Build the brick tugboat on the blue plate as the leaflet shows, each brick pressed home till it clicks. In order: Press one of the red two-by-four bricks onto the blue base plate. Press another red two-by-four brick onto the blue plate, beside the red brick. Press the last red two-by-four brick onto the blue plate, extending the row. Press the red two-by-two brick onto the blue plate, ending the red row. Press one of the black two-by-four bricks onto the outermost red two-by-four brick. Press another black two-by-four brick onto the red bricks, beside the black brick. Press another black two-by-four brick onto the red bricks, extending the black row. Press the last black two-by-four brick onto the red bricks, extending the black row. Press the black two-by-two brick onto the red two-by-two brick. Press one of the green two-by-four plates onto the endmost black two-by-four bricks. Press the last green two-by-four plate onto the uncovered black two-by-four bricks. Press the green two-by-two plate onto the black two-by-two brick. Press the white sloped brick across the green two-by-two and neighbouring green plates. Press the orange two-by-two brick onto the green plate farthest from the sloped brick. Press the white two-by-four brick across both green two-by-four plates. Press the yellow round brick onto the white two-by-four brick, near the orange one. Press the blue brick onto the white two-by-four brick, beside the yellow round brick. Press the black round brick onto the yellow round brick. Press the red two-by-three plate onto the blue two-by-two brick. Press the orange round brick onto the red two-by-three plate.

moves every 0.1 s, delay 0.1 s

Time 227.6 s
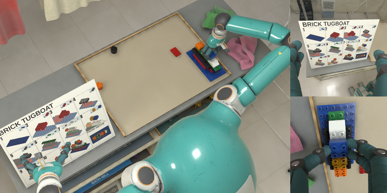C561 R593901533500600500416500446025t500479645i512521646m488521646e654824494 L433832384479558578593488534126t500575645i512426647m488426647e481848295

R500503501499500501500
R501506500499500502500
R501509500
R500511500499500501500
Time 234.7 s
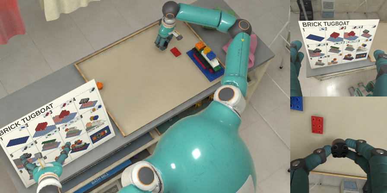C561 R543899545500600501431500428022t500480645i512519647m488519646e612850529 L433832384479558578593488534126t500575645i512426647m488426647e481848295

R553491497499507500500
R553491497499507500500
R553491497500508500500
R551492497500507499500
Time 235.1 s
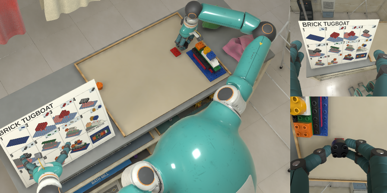C561 R565896543500600500424500435022t500480645i512519647m488519646e634841520 L433832384479558578593488534126t500575645i512426647m488426647e481848295

R547493497499506499500
R540495498499506500500
R532498498500505500500
R521502499
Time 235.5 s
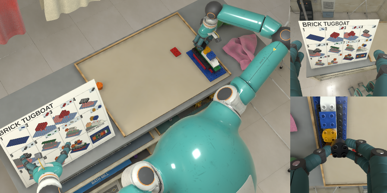C561 R584893541500600500418500443022t500480645i512519647m488519646e648830505 L433832384479558578593488534126t500575645i512426647m488426647e481848295

R512506500500501499500
R506505500
hold
R500500500
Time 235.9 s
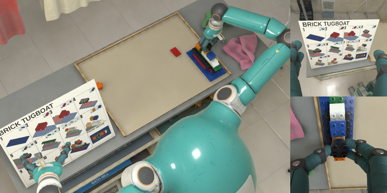C561 R589895540501600500417500444022t500480645i512519647m488519646e651826500 L433832384479558578593488534126t500575645i512426647m488426647e481848295

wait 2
R500502501499496501500
R500505502497492502500
R500505502498493501500
R500504501
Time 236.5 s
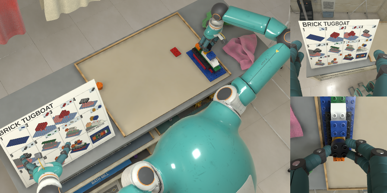C561 R589896540499600497421498439022t500480645i512519647m488519646e651827500 L433832384479558578593488534126t500575645i512426647m488426647e481848295

R500503500
R500503499
R500503500
R500501500
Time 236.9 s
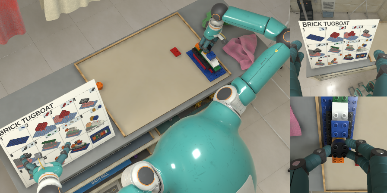C561 R589897540499600497422498438022t500480645i512519647m488519646e651827500 L433832384479558578593488534126t500575645i512426647m488426647e481848295

hold
hold
R500504500499500501500
R501507501498500501500
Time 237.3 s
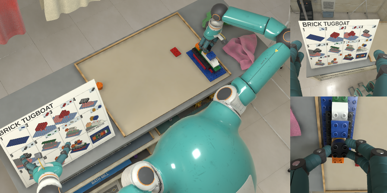C561 R589897540499600497422498438022t500480645i512519647m488519646e651827500 L433832384479558578593488534126t500575645i512426647m488426647e481848295

R501509501498500501500
R501511500498500501500
R501509500
R500509500
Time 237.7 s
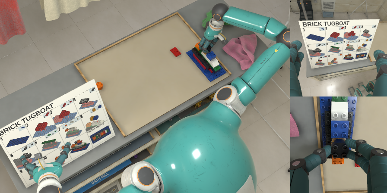C561 R589898541497600496422495438021t500480644i512519647m488519646e651827500 L433832384479558578593488534126t500575645i512426647m488426647e481848295

hold
hold
R500504500t500514495i500488496m500489496
R500500500t500499500i500499500m500499500
R500500500t500499500i500501500m500501500
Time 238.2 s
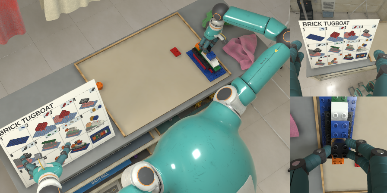C561 R589898541497600495422494438022t500480644i512519647m488519646e651827501 L433832384479558578593488534126t500575645i512426647m488426647e481848295

Rt500498500i500502500m500502500e502503501
Rt500497500i500503500m500503500
R500500500t500495500i500506500m500505500
Rt500495501m500505500
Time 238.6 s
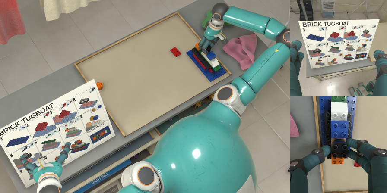C561 R589898541497600495422494438029t500476645i512522647m488522647e651828501 L433832384479558578593488534126t500575645i512426647m488426647e481848295

Rt500497501
hold
Rt500493502i500507501m500507502
Rt500478505i500522504m500521504
Rt500465503i500535502m500537502
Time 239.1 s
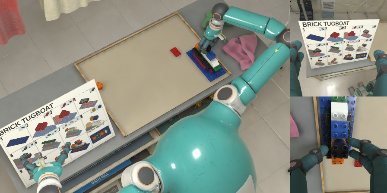C561 R589898540497600495422494438040t500471646i512528647m488528647e651828501 L433832384479558578593488534126t500575645i512426647m488426647e481848295

Rt500461497i500535498m500538498
Rt500475496i500526496m500526496
Rt500485496i500515497m500514497
Rm500506498
